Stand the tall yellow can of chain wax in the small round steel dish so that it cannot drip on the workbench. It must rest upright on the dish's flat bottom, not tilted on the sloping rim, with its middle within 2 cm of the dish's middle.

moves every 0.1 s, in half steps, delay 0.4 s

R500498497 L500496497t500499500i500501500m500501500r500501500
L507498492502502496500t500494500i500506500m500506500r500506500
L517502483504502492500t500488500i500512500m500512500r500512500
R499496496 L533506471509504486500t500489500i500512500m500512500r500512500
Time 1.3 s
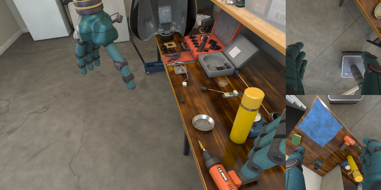C541 R569581284500600500424500565202t500381732i537616735m500616735r463616735e531433197 L455597405499600500576500436202t500620732i537383734m500383734r463383734e410457316

L548510460512506479500t500490500i500511500m500511500r500511500
L559512452515508474500t500493500i500511500m500511500r500511500
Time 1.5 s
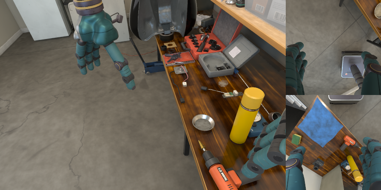C541 R569581284500600500424500565202t500381732i537616735m500616735r463616735e531433197 L456597405500600500576500435202t500618732i537385735m500385735r463385735e410457316

L565516447516508471500t500494500i500511500m500511500r500511500
L571518445516510468500t500494500i500511500m500511500r500511500
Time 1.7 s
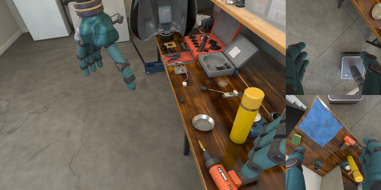C541 R569581284500600500424500565202t500381732i537616735m500616735r463616735e531433197 L459598403504600502575498434187t500609732i537394735m500394735r463394735e408455315

L570520446518510467500t500493500i500511500m500511500r500511500
L568520445518510467500t500492500i500511500m500511500r500511500
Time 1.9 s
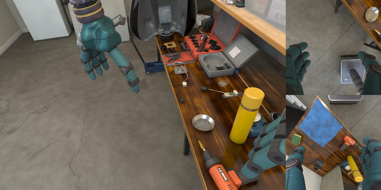C541 R569581284500600500424500565202t500381732i537616735m500616735r463616735e531433197 L465600399513599507573495432176t500605732i537400735m500400735r463400735e405451313

L568520445518508467500t500491499i500511500m500511500r500511500
L570520443518508467500t500491499i500512500m500512500r500512500
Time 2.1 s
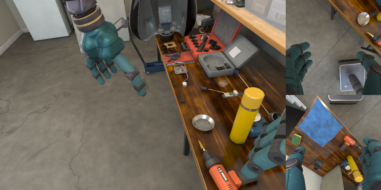C541 R569580284500600500424500565202t500381732i537616735m500616735r463616735e531433197 L472602394523597512570492429166t500602733i537407735m500407735r463407735e402448311

L571522445518510467500t500491499i500511500m500511500r500511500
L571522445519510469500t500490500i500505500m500505500r500505500
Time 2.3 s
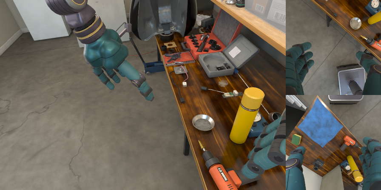C541 R569581284500600500424500565202t500381732i537616735m500616735r463616735e531433197 L480605389533593518567490426155t500597733i537414735m500414735r463414735e398447311

L572524447521508467500t500490500i500504500m500504500r500504500
L574524445519508466500t500489500e448596558
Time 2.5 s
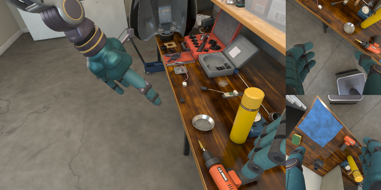C541 R569581284500600500424500565202t500381732i537616735m500616735r463616735e531433197 L487607384543587523563488424143t500592732i537421735m500421735r463421735e393448312

L572524447519508466500t500501500i500501500m500501500r500501500e457610559
L575522450521508467500t500495500i500505500m500505500r500505500
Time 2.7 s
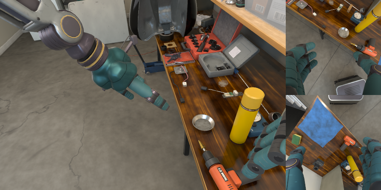C541 R569581284500600500424500565202t500381732i537616735m500616735r463616735e531433197 L494609379552581527560488421132t500587732i537426735m500426735r463426735e389452316

L575526450522508466500t500498500i500501500m500501500r500501500
L579528452522506466500t500493500
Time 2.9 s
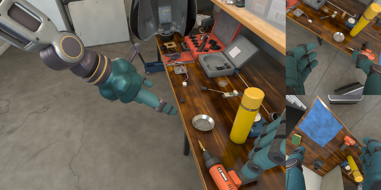C541 R569581284500600500424500565202t500381732i537616735m500616735r463616735e531433197 L502612374561573531556488418126t500581732i537427735m500427735r463427735e385459320

L577530456522506466500t500493500i500502500m500502500r500502500
L579528459523506468500t500487500i500506500m500506500r500506500
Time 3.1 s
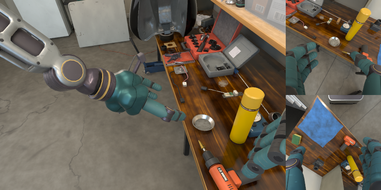C541 R569581284500600500424500565202t500381732i537616735m500616735r463616735e531433197 L510614369568564535553489416125t500581732i537428735m500428735r463428735e384469325

L580530463523504468500t500499500i500500499m500500499r500500499
L582532469523504468500t500501500i500498500m500498500r500498500
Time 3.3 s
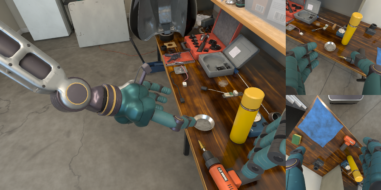C541 R569581284500600500424500565202t500381732i537616735m500616735r463616735e531433197 L518617365575554538550490414120t500578732i537429735m500429735r463429735e383481330

L583536474525502469500i500496500m500496500r500496500
L580534483523502471500
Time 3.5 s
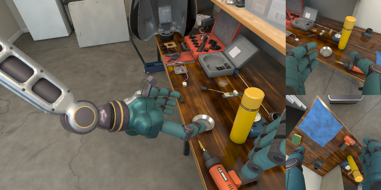C541 R569581284500600500424500565202t500381732i537616735m500616735r463616735e531433197 L526619361581543540547492412113t500573732i537431735m500431735r463431735e385495334

L576532489521502475500
L562526499514500482500
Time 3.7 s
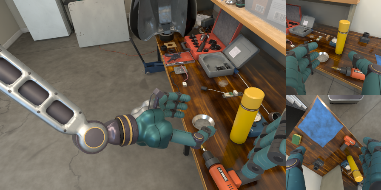C541 R569581284500600500424500565202t500381732i537616735m500616735r463616735e531433197 L534622358585531542545495411112t500572732i537431734m500431734r463431734e388510336

L548520504507500490500
L529510506
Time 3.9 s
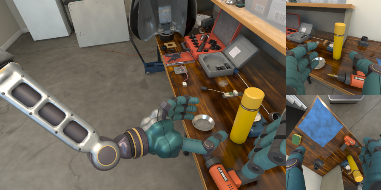C541 R569581284501600500424500565202t500381732i537616735m500616735r463616735e531433197 L543625356588519543544498410115t500573732i537430735m500430735r463430735e393526336

L512504503
L502500499
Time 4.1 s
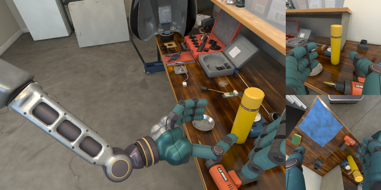C541 R569581284501600500424500565202t500381732i537616735m500616735r463616735e531433197 L550628356590510543543500410116t500573732i537429735m500429735r463429735e398537335

hold
hold
